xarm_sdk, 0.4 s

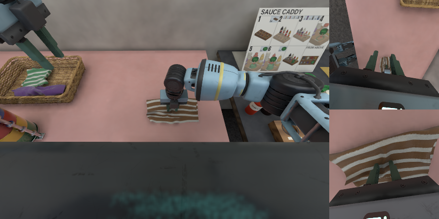R 465 -36 814, 0 1 -100, 2 -100 -1, 28. L 417 276 1141, 0 1 -100, 99 -16 0, 35. Base. Head 0 60. Camera 151 0 1353, 50 0 -87, 0 -100 0
right.set_servo_cartesian([465.4, -36.4, 814.0, -179.7, -0.2, 1.4])
right.set_gripper_position(216)
left.set_servo_cartesian([416.8, 276.1, 1141.3, 179.8, -0.5, 81.0])
left.set_gripper_position(267)
base.move(0.0, 0.0, 0.0)
head.move(0.1, 60.1)

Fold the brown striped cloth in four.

right.set_servo_cartesian([465.3, -36.4, 810.0, -179.7, 0.3, 1.4])
right.set_gripper_position(186)
left.set_servo_cartesian([417.1, 276.2, 1141.3, 179.8, -0.5, 81.0])
base.move(-0.1, 0.0, 0.0)
